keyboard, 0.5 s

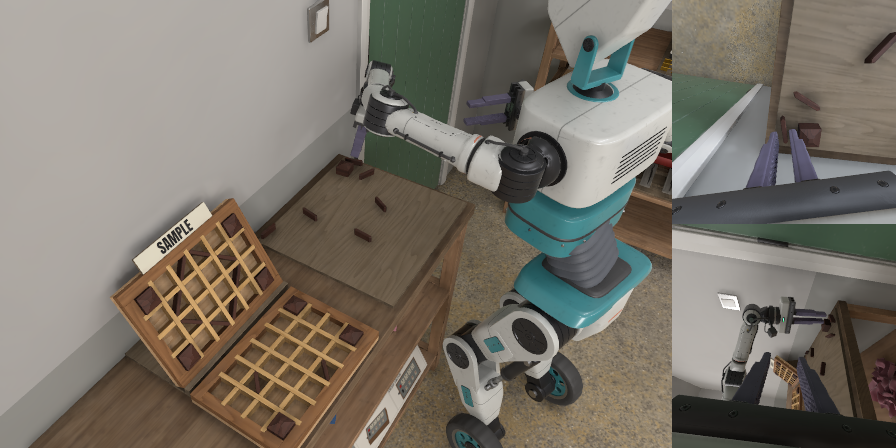R 368 875 1386, -97 0 -24, 0 100 0, 45. L 58 1007 1398, -20 98 6, -26 0 -96, 19. Base. Camera 1070, 0 68 73, 100 0 0

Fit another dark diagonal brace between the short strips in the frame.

L> a4 f25 w1 e1
